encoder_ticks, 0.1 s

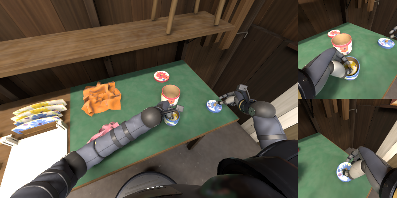R joints -27 30 38 120 36 -58 58, 411 -498 793, 51 33 -80, 54 -84 0, 15, tips 15 25 124, 15 68 125, 6 44 74, -10 40 66, -21 39 60. L joints 35 0 -71 100 11 -69 76, 404 -219 773, -13 -48 -87, -97 25 0, 5, tips 16 -33 125, 16 -61 125, 7 -45 64, -10 -43 58, -22 -41 52. Torso joints 613. Camera 123 -20 1318, 60 -16 -79, -27 -96 0
1741,2390,2478,3413,2460,1388,2708,15,15,25,124,15,68,125,6,44,74,-10,40,66,-21,39,60,2450,2048,1244,3183,2178,1264,2909,5,16,-33,125,16,-61,125,7,-45,64,-10,-43,58,-22,-41,52,613

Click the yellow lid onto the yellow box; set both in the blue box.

1741,2383,2470,3404,2454,1402,2702,15,15,25,124,15,68,125,6,43,74,-10,40,66,-21,39,60,2451,2048,1245,3185,2179,1261,2908,11,16,-27,125,15,-66,125,7,-44,66,-10,-43,59,-22,-41,53,613
